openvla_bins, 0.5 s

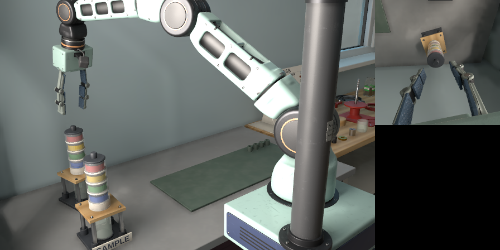R -349 -63 1153, -15 87 47, -63 28 -72, 60. Base. Camera 1436, -3 -94 -34

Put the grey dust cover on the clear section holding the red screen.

128 127 127 128 128 128 112 128 128 128
